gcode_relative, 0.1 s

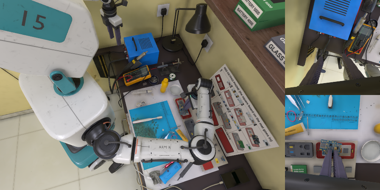R 517 -290 56, -4 2 -100, 55 84 -1, 6. L 423 259 250, 0 0 -100, 0 -100 0, 60. Base. Camera 82 -364 898, 31 33 -89, 75 -66 2

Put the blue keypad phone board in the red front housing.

T1 G91 G1 X2.2 Y-1.8 Z-8.7 A0.0 B0.2 C1.7 S4.0
